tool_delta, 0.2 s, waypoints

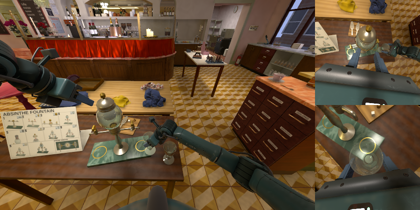R -43 536 388, -44 84 31, 57 0 82, 72. L -258 212 313, 15 81 57, 97 0 -26, 40. Base. Head 0 36. Camera 1439, 0 59 81, 100 0 0

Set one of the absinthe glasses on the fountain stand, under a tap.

R506500505500500500495 L500500500 B500500500
